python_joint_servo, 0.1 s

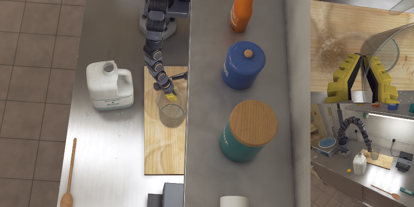R joints 3 14 -1 29 52 11 38, 385 76 118, 6 39 -92, 99 5 9, 0. Camera 1089 -8 1746, -38 1 -93, -6 100 4
arm.servo_j([0.047, 0.238, -0.015, 0.502, 0.907, 0.184, 0.656])
arm.gripper.move(0.000)

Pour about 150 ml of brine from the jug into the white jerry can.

arm.servo_j([0.045, 0.237, -0.013, 0.503, 0.907, 0.182, 0.653])
